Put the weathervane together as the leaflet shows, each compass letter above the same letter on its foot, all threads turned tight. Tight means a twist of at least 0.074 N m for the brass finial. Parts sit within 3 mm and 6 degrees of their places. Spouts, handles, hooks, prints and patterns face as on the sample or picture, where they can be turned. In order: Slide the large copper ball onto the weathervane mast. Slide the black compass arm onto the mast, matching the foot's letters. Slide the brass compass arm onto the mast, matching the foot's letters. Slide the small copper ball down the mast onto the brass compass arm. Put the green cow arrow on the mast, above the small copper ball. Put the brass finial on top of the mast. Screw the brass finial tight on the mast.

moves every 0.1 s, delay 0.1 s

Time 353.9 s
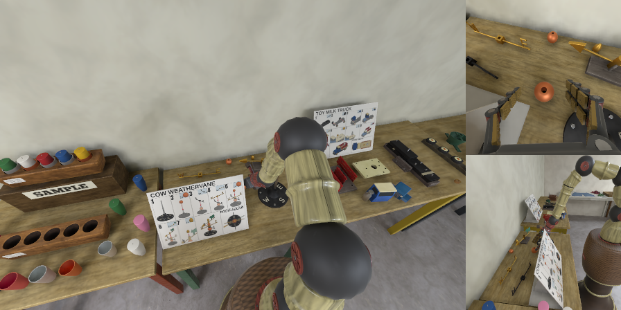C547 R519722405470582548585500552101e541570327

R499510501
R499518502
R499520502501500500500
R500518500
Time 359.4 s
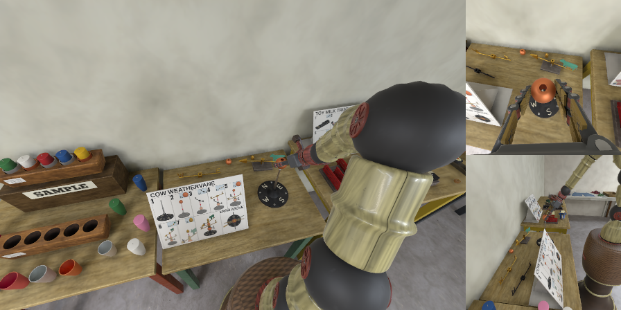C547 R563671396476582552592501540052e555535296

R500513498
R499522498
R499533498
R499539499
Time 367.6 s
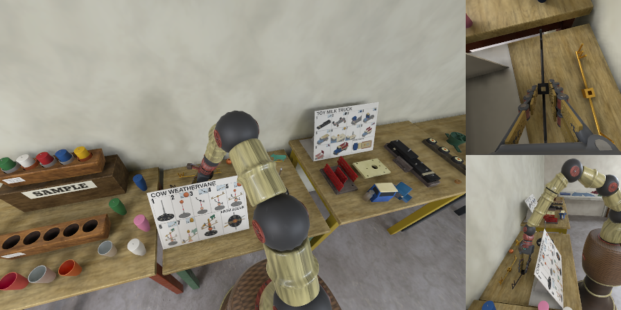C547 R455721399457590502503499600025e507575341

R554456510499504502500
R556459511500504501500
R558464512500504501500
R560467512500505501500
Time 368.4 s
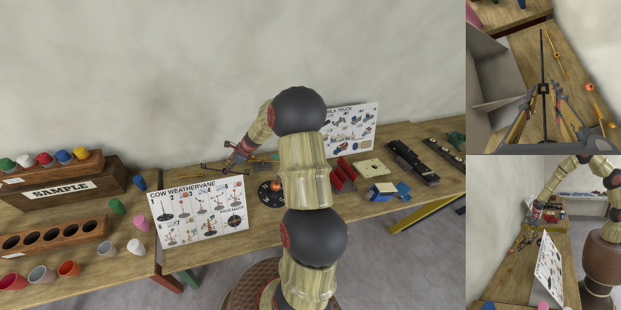C547 R500691405454588510519499598025e535553329

R553458487499512499500
R552458485499513498500
R554461484499514498500
R557465485499515498500
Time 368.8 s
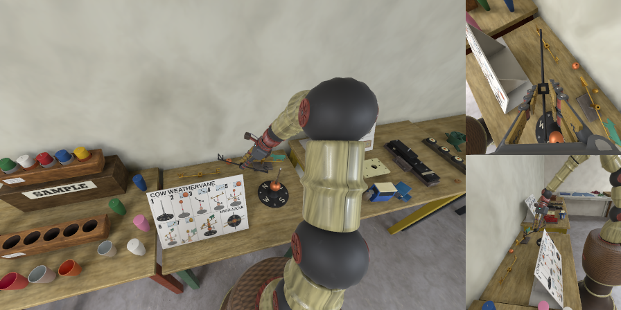C547 R521674400458589517536499593025e544542314

R561473485499516499500
R563481487499517499500
R564491490499518498500
R562499493499517498500
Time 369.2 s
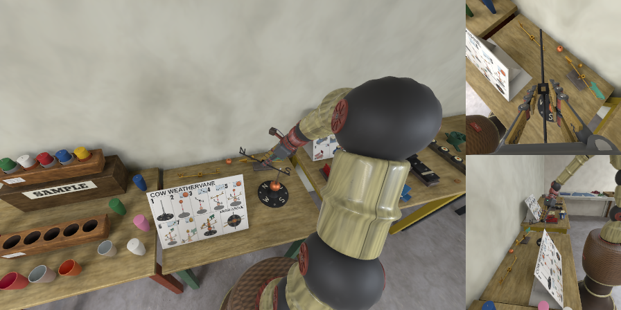C547 R546665394463589526556499583025e551535300

R554506496499515498500
R544509498499512498500e514502507
R531509499499509498500e511502508
R521506499500506499500e508503507
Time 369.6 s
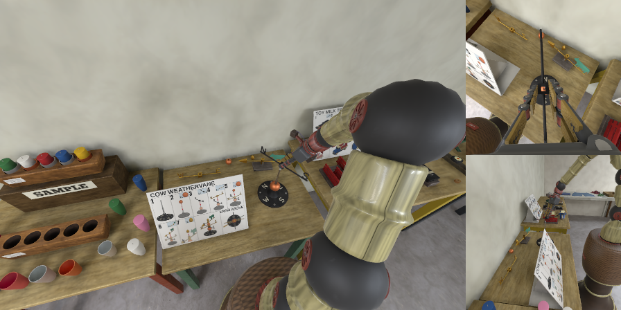C547 R566668392470590531571500570025e556536299

R513504499500504499500e506503505
R507501499e504503504
R503500499500501500500e502502504
R501499498500501500500e502502503
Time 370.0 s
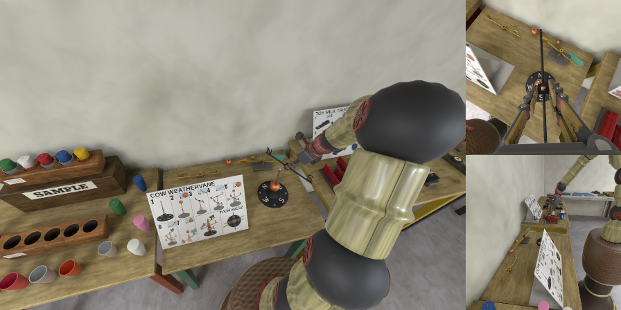C547 R571670392472591532574499567025e559536300

Re501501503
hold
hold
R499499499
hold
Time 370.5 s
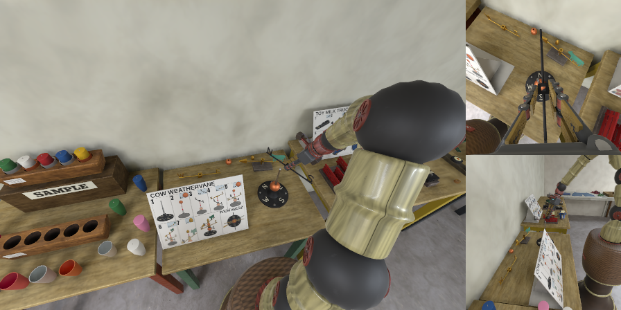C547 R572671392472591532575499566025e559537300

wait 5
R498498498
hold
hold
hold
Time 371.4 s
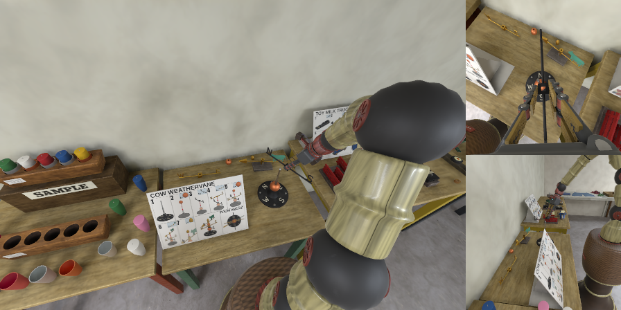C547 R571671392473591532575499566025e559537300

hold
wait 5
R495498500
R490499502
R485500503
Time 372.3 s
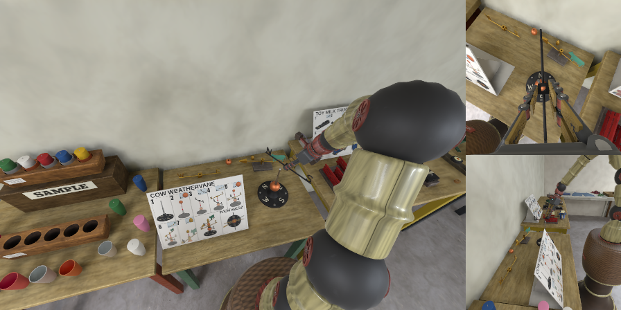C547 R570671393472591532575499566025e558537300

R484501504
R487502503
R492502501
R497503499
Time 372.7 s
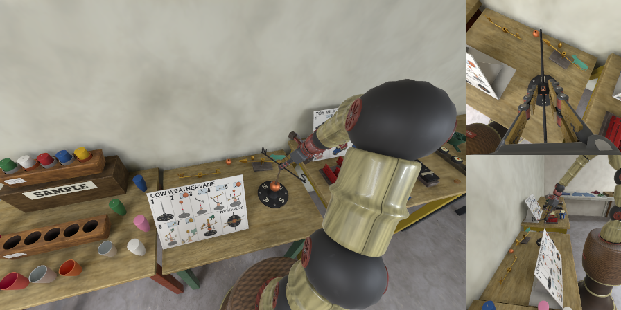C547 R565672395473591532575499566025e557537301

R499505499
R500512499
R500520499
R499530498
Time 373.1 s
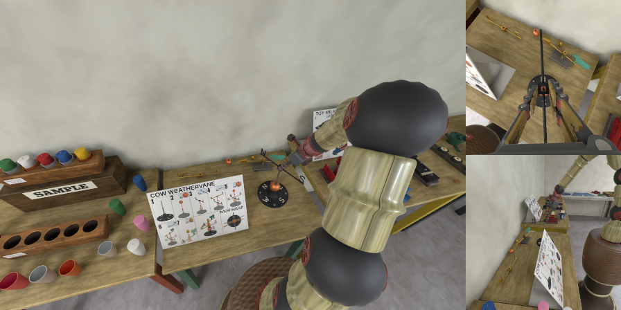C547 R564676395472591532575499566025e557538304

R499536498
R499536498
R500530498
R500522498
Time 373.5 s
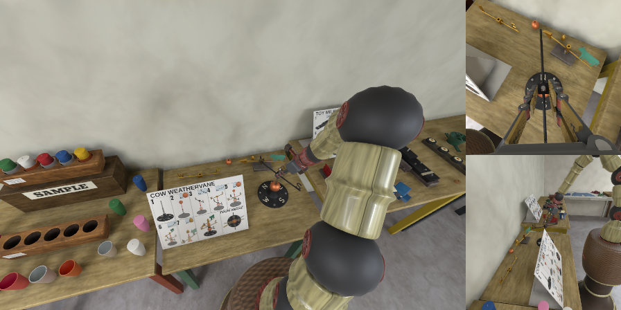C547 R564691395472591532575500566025e561545312

R500517498
R500519499
R499522498
R499520499
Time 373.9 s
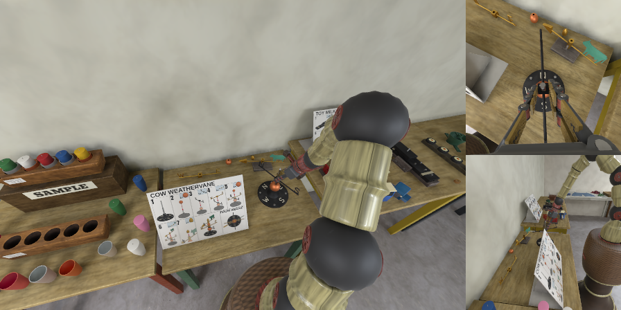C547 R564702395472591532575500566025e563552319

R500515499500500500516
R500509498
R499505498
hold
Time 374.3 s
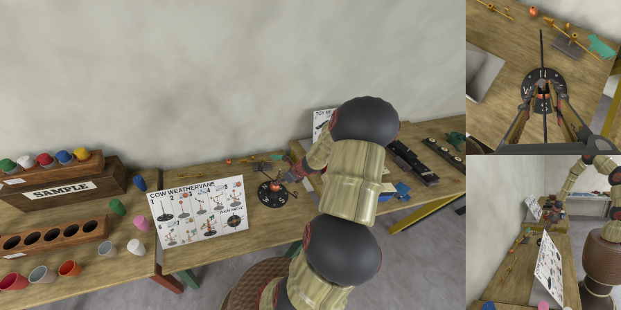C547 R564707394472591532575500566028e564555321

hold
hold
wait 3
R503492495
R506485492
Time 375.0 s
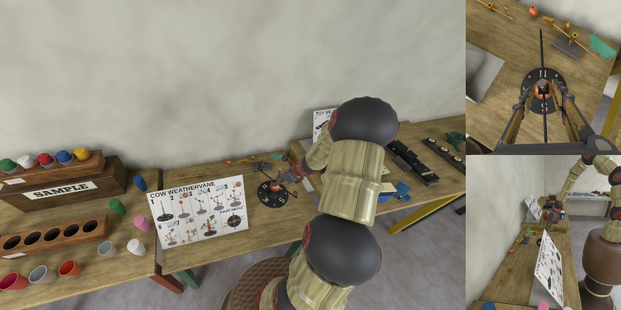C547 R564707395472591532575500566041e564555322

R511474488501499500500
R514465486500497500500
R516454492500490500500
R514450500500483500503
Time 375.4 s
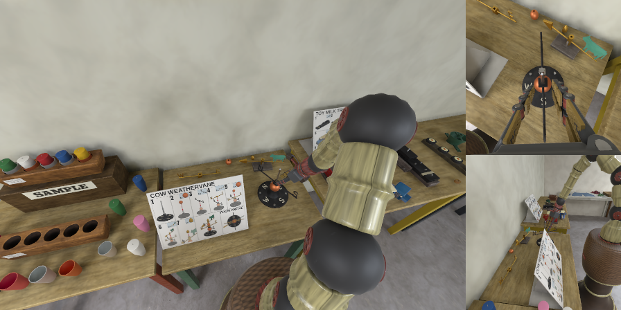C547 R568698391471590532574499568041e565549314

R509450507499476500500
R502455509499471499500
R493464509499468499500
R485473509499467500500
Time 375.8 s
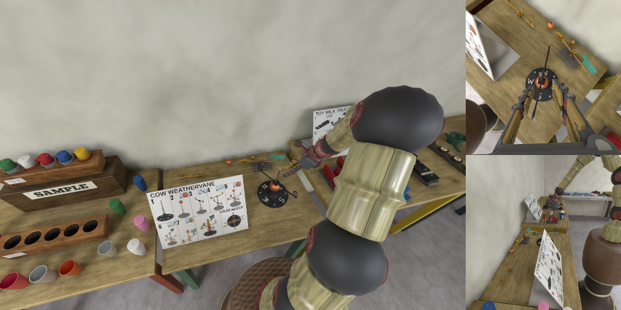C547 R572679393464591522550499587044e565543310

R477482508500467500500
R471488508500468500500
R466494507500468500500
R464498507500468500500
